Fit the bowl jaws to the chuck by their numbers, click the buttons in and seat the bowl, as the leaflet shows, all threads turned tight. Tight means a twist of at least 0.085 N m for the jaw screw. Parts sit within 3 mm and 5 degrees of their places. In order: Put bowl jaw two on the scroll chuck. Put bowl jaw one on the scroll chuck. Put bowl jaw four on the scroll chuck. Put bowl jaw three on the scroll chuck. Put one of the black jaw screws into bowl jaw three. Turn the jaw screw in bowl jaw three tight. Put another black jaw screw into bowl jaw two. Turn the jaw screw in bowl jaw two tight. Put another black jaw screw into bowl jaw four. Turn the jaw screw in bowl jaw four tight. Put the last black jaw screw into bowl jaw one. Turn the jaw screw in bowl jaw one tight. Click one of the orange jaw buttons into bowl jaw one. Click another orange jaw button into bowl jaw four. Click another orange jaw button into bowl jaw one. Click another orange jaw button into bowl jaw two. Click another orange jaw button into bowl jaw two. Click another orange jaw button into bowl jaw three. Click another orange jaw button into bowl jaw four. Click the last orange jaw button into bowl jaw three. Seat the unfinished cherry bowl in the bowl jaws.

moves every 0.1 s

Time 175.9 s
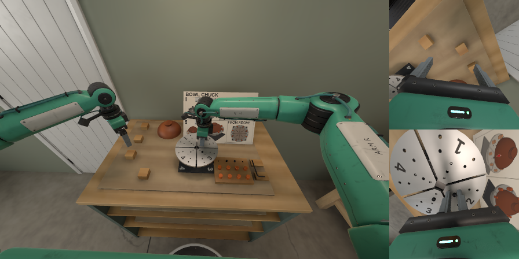C542 R508627361500600500502500600016e592553324 L418608353500600500431500572104e352560286

R501500499501444500500
R501500499501444500500e498503501
R501500499500444500500
R502500499500444500500
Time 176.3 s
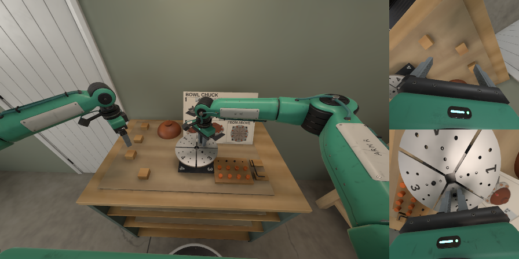C542 R508627361500600500435500576016e592555324 L418608353500600500431500572104e352560287

R502500499501444500500
R501500499501444500500
R501500500501444500500e497500501
R501500500501443500500
